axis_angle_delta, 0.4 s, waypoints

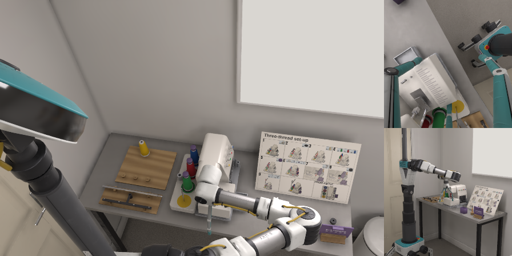R 413 -218 858, 1 -1 -100, -35 94 -1, 167, tips 0 -82 199, 84 48 200, -76 49 198. Base. Camera -278 -298 2281, 63 11 -77, 7 -99 -9

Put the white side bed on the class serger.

position: -0.1 0.1 -1.1; rotation: 0.27 -0.94 0.21 0.2; gripper: 15.2; thumb: 0.0 0.9 0.2; index: -0.1 -0.1 0.0; middle: 1.0 -1.3 0.3
base: 0.0 0.0 0.0
